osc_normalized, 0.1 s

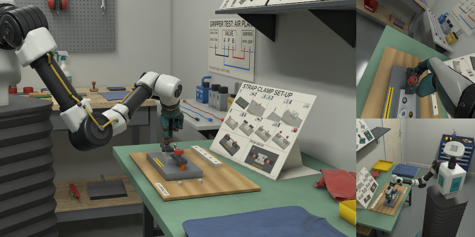R 490 -283 94, -1 0 -100, 83 56 0, 24, tips 15 27 124, 24 66 125, 6 66 126, -10 41 59, -21 41 54. Base. Camera -741 -1287 481, 78 60 -19, 61 -79 0

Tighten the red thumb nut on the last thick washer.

[0.000, 0.000, 0.000, -0.009, -0.006, -0.306, 0.81, 0.000, 0.000, 0.000, -0.001, -0.009, -0.007, 0.000, 0.000, 0.000, 0.000, 0.000, 0.000, -0.001, 0.003, -0.007, 0.000, 0.000, 0.000]
